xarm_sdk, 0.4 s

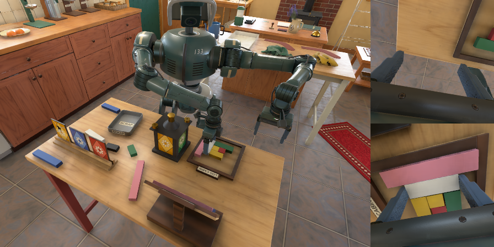R 369 165 831, 1 1 -100, -95 30 -1, 88. L 378 400 940, 0 0 -100, -30 -95 0, 96. Base. Camera 1040 135 1510, -76 -10 -64, -16 99 3
right.set_servo_cartesian([369.3, 165.3, 830.8, -179.5, 0.6, -107.5])
right.set_gripper_position(682)
left.set_servo_cartesian([378.2, 400.1, 939.6, 179.9, -0.3, -17.7])
left.set_gripper_position(744)
base.move(0.0, 0.0, 0.0)

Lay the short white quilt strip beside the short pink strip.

right.set_servo_cartesian([369.0, 166.0, 830.4, -179.5, 0.6, -107.5])
right.set_gripper_position(798)
left.set_servo_cartesian([378.1, 399.9, 939.8, 179.9, -0.3, -17.7])
